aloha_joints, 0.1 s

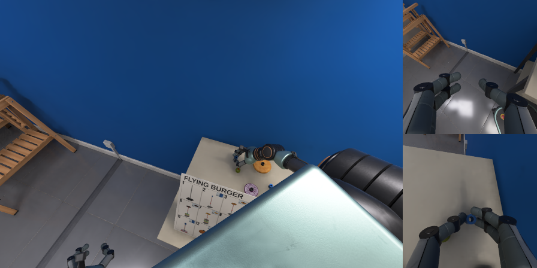R joints -22 40 87 68 -35 25, 415 -424 919, 55 23 -80, 63 -74 22, 9, tips 0 -14 145, 12 9 145, -12 14 146. L joints -51 2 135 0 -37 69, 320 239 1047, 73 0 -68, -26 -93 -27, 32, tips 0 25 146, 12 -24 147, -12 -24 147. Torso joints 945. Base. Head -30 52. Camera 115 -39 1700, 53 -31 -79, -50 -87 0
[-0.894, 0.028, 2.359, 0.002, -0.648, 1.212, 0.25, 0.000, 0.025, 0.146, 0.012, -0.024, 0.147, -0.012, -0.024, 0.147, -0.376, 0.707, 1.511, 1.186, -0.610, 0.442, 0.07, 0.000, -0.014, 0.145, 0.012, 0.009, 0.145, -0.012, 0.014, 0.146, 0.945, 0.000, 0.000, 0.000, -0.523, 0.907]

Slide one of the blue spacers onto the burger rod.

[-0.894, 0.029, 2.359, 0.001, -0.648, 1.214, 0.25, 0.000, 0.025, 0.146, 0.012, -0.025, 0.147, -0.012, -0.025, 0.147, -0.440, 0.817, 1.658, 1.265, -0.658, 0.419, 0.00, 0.000, -0.010, 0.143, 0.012, 0.009, 0.145, -0.012, 0.009, 0.145, 0.945, 0.000, 0.000, 0.001, -0.523, 0.907]
